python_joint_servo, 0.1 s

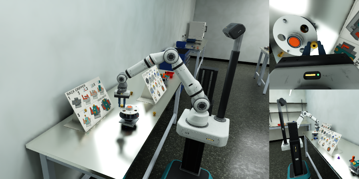R joints 71 32 93 -1 55 89, 239 -539 117, -1 -1 -100, 34 -94 0, 24. Torso joints 484. Base. Camera 1376 111 763, -84 -40 -36, -45 89 4
arm.servo_j([1.246, 0.555, 1.632, -0.011, 0.952, 1.554])
arm.gripper.move(0.024)
torso.move(0.484)
base.move(0.000, 0.000, 0.000)

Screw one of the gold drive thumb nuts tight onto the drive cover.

arm.servo_j([1.245, 0.549, 1.639, -0.015, 0.946, 2.029])
arm.gripper.move(0.000)
